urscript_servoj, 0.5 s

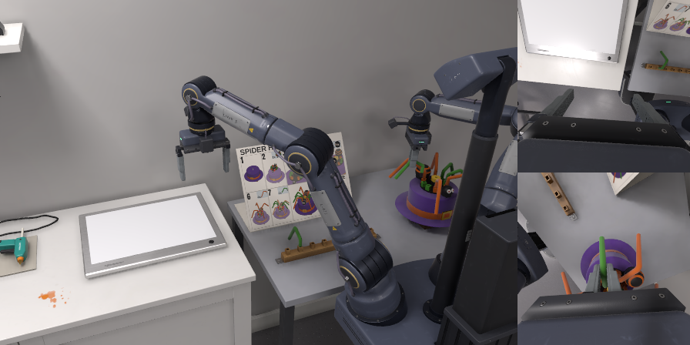R joints 43 30 71 93 -46 89 -33, 445 -239 242, 0 0 -100, 92 -40 0, 11. L joints 14 15 -22 47 -11 107 -39, 380 520 403, 0 0 -100, 0 -100 0, 110. Torso joints 464. Base. Camera -728 816 1048, 80 -33 -50, -38 -93 0
servoj([0.7582, 0.5274, 1.2464, 1.6152, -0.8015, 1.5602, -0.5747]) # right
rq_move(230) # right
servoj([0.2362, 0.2666, -0.3871, 0.8152, -0.1954, 1.8729, -0.6784]) # left
rq_move(0) # left
set_torso([0.464])
set_base([0.000, 0.000, 0.0000])

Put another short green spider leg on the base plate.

servoj([0.8350, 0.5328, 1.2517, 1.6319, -0.8218, 1.5307, -0.7026]) # right
rq_move(255) # right
servoj([0.2350, 0.2658, -0.3871, 0.8166, -0.1969, 1.8714, -0.6777]) # left
set_base([0.000, 0.000, -0.0002])
